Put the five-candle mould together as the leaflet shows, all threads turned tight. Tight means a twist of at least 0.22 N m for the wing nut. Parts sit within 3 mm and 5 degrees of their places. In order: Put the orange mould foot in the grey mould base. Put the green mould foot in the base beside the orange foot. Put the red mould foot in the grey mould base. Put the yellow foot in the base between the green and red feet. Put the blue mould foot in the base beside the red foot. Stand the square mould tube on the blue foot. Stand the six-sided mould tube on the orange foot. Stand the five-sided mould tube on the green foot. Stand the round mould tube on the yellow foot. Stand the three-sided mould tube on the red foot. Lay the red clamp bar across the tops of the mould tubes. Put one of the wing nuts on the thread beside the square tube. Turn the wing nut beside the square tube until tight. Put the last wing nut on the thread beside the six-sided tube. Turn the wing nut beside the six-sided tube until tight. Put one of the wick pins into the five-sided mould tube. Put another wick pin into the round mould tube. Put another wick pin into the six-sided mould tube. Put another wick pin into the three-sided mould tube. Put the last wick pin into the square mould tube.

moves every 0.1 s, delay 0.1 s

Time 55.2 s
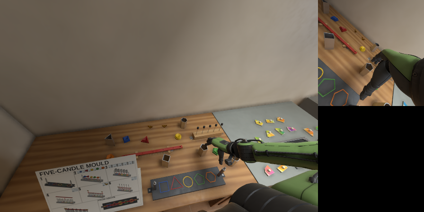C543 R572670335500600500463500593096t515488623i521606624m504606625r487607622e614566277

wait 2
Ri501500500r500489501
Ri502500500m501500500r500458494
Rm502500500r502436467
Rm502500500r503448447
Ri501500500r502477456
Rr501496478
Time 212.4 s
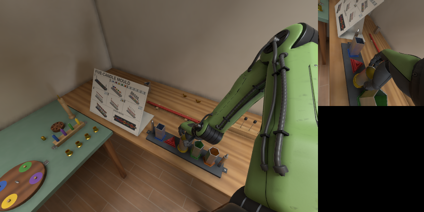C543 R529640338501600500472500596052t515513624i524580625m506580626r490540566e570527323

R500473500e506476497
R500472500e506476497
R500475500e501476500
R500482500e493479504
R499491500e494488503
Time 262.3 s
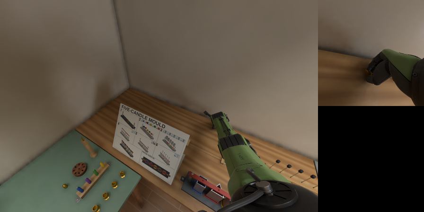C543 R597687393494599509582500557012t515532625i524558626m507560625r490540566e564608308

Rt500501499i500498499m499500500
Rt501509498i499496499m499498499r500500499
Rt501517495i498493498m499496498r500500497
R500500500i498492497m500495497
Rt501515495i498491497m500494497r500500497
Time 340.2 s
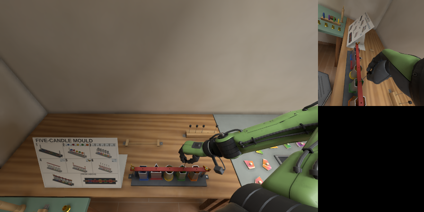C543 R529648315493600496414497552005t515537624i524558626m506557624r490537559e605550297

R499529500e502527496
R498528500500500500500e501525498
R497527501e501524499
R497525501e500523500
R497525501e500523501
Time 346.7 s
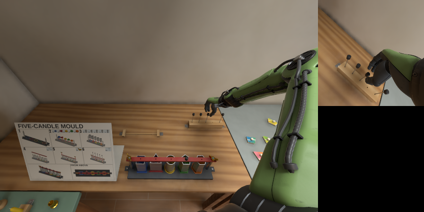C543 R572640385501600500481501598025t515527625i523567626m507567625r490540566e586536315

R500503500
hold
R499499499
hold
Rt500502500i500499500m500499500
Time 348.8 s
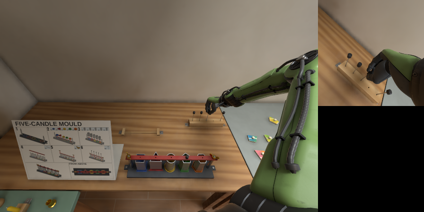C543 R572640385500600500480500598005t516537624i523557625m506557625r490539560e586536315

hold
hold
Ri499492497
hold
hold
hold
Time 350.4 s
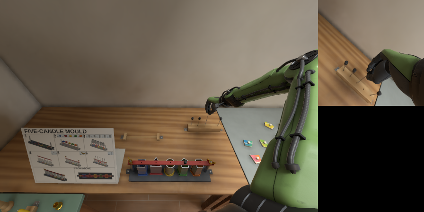C543 R572640385500600500481500598005t516537624i524557625m507557625r490538559e586536315

hold
hold
R489499493499495500500
R477500486498490500500
R467499479497486500500
R461498475497483500500
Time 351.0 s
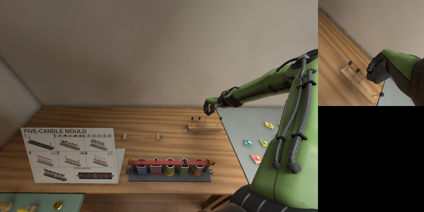C543 R565640380500600498469502595005t516537624i524557625m507557625r490538559e586535315

R459496472497481500500
R460495470497480500500
R462494469498480501500
R463493468498480501500
R465492467499480502500
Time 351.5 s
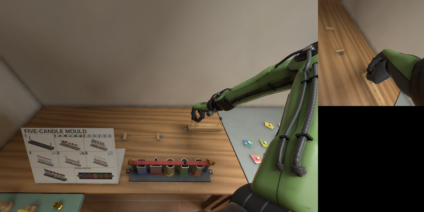C543 R546638366501600494441505580005t516537624i524557625m507557625r490538559e585530314

R466490466499480501500
R468490465499481502500
R470489465500481502500
R471489464500480503500
R473488463501480503500
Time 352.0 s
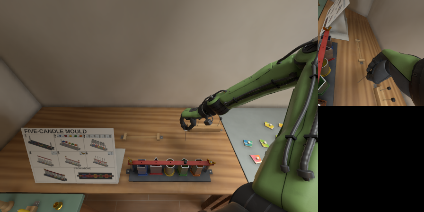C543 R528633347501600494415504552005t516537624i524557625m507557625r490538559e584525313

R475487463501480503500
R476486462501480502500
R478486461501481503500
R480486461502481503500
R483486464502483503500
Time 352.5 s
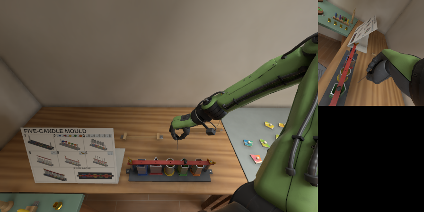C543 R517626329498600496403499523005t516537624i524557625m507557625r490538559e584521311

R487487468501485503500
R491490475501488503500
R494494483501492502500
R497497491500496501500
hold
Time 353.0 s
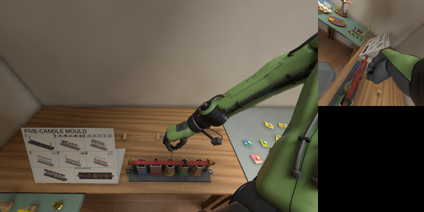C543 R511621316495600499400495501005t516537624i524557625m507557625r490538559e583519310

hold
hold
hold
R500500500499501500500
hold
hold
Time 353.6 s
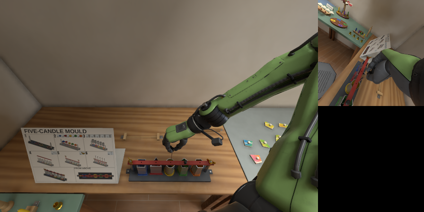C543 R511621316495600497400495501005t516537624i524557625m507557625r490538559e583519310

hold
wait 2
R499502500
R499508500e500508500
R499514500e501514500
R500515500e501515500
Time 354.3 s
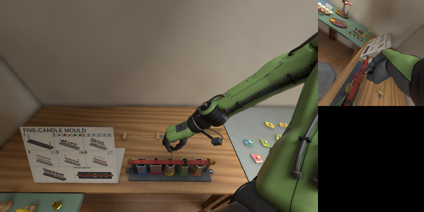C543 R511621316495600497400495501005t516537624i524557625m507557625r490538559e583518310

R500510500e501510500
hold
hold
hold
R500502500
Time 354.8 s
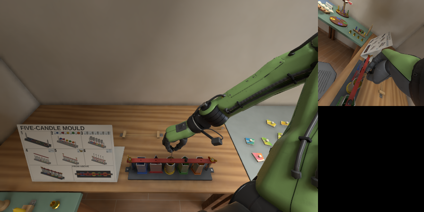C543 R511621316495600497400495501005t516537624i524557625m507557625r490538559e583519310

R500508500e500508500
R500516500e501517500
R499524500e502524500
R499529500e503528500
R499528500e502527500
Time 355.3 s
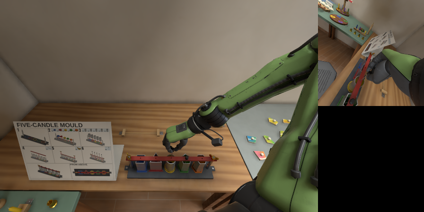C543 R512622316494600498400494502005t516537624i524557625m507557625r490538559e584520310

R498526501500500500500e501525500
R497523501e500523500
R497524500e500524500
R498523500e499522500
R498518501e497518500
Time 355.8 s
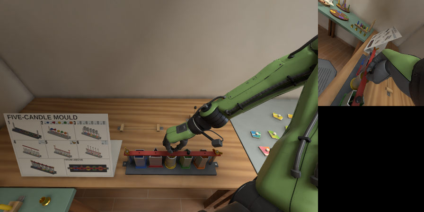C543 R512622316494600498400494502005t516537624i524557625m507557625r490538559e584520310

R498509501
hold
hold
hold
hold
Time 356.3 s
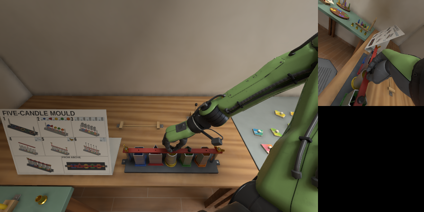C543 R511621316494600498400494502005t516537624i524557625m507557625r490538559e583519310

R500501500t500509497i499495498m500496498
Rt500501500i500499500m500499500
Rt500499500i500501500m500501500
Rt500498500i500503500m500503500
Rt500497500i500504500m500504500
Rt500495500i500505500m500506500r500500501
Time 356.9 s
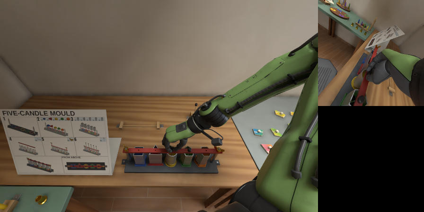C543 R511621316494600498400494502011t515534624i524560625m507560626r490538559e583519310

Rt500494500r500501504
Rt500494500
Rt500495501i499501500r500501504
Rr500501504
Rt499497501r500501503
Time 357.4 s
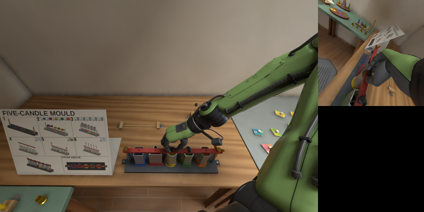C543 R511621316494600498400494502021t515528624i524564625m507565626r490539564e583519310

Rr500501502
Rm499499500
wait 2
R500499500t500499500
R500493500e500493500
R500485500t500501500e501485500
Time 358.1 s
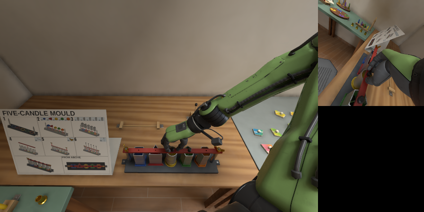C543 R511621316495600498400495502022t515527625i523564625m506564626r490540566e583518310

R500477500t500502500e500478500
R500476500e500476500
R501479500t500502500e501479501
R501487500e501487501
hold
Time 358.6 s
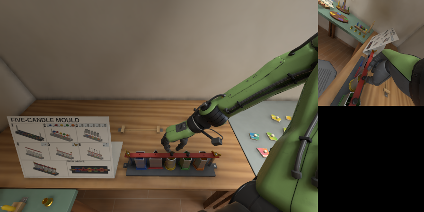C543 R511621316494600498400494502019t515530625i523564625m506564626r490540566e583519310

hold
hold
hold
R500495511499503499500t500497500i500503500m500503500
R503492524498505499500
R508494538498509500500
